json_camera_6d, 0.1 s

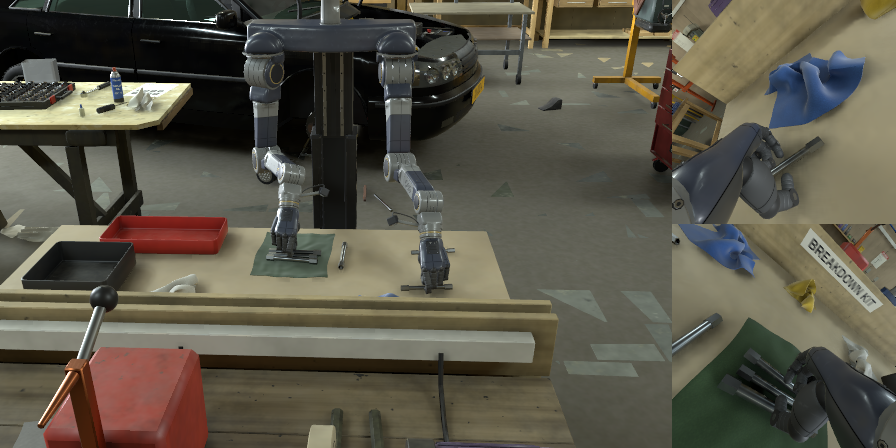R -130 90 1948, 1 91 42, -13 42 -90, 9, tips 18 30 107, 18 64 108, 6 44 72, -10 42 63, -21 40 58. L 245 177 1789, 1 90 43, -4 -43 90, 13, tips 18 -27 106, 17 -67 107, 6 -43 75, -10 -40 66, -22 -39 59. Base. Camera 1744, -1 -90 -43
{"right": {"position": [-0.130, 0.090, 1.948], "rotation": [0.991, 0.046, -0.122, -0.130, 0.421, -0.898], "gripper": 0.009, "thumb": [0.018, 0.030, 0.107], "index": [0.018, 0.064, 0.108], "middle": [0.006, 0.044, 0.072], "ring": [-0.010, 0.042, 0.063], "little": [-0.021, 0.040, 0.058]}, "left": {"position": [0.245, 0.177, 1.789], "rotation": [-0.999, 0.027, -0.032, -0.040, -0.428, 0.903], "gripper": 0.013, "thumb": [0.018, -0.027, 0.106], "index": [0.017, -0.067, 0.107], "middle": [0.006, -0.043, 0.075], "ring": [-0.010, -0.040, 0.066], "little": [-0.022, -0.039, 0.059]}, "base": [0.000, 0.000, 0.000]}

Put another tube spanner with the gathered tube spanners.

{"right": {"position": [-0.130, 0.090, 1.948], "rotation": [0.991, 0.046, -0.122, -0.130, 0.421, -0.898], "gripper": 0.009, "thumb": [0.018, 0.030, 0.107], "index": [0.017, 0.064, 0.108], "middle": [0.006, 0.044, 0.072], "ring": [-0.010, 0.041, 0.064], "little": [-0.021, 0.040, 0.058]}, "left": {"position": [0.245, 0.179, 1.789], "rotation": [-0.999, 0.027, -0.032, -0.040, -0.428, 0.903], "gripper": 0.013, "thumb": [0.018, -0.027, 0.106], "index": [0.017, -0.067, 0.107], "middle": [0.006, -0.043, 0.075], "ring": [-0.010, -0.040, 0.067], "little": [-0.021, -0.039, 0.059]}, "base": [0.000, 0.000, 0.000]}
